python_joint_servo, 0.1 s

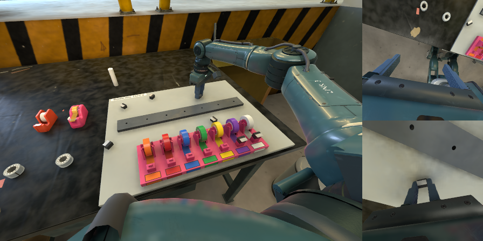R joints 93 36 -101 54 97 -84 -13, 602 -324 31, -1 0 -100, -50 87 0, 24. L joints 12 127 19 113 -43 100 -150, 289 336 312, 0 0 -100, 0 -100 0, 110. Torso joints 266. Base. Head -22 45. Camera 105 -30 417, 66 -26 -70, -37 -93 0
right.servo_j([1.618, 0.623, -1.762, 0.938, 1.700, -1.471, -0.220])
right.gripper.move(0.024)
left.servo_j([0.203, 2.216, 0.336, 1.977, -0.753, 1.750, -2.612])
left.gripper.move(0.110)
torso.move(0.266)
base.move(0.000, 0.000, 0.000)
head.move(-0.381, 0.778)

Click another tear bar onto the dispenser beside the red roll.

right.servo_j([1.623, 0.628, -1.761, 0.952, 1.700, -1.474, -0.206])
right.gripper.move(0.000)
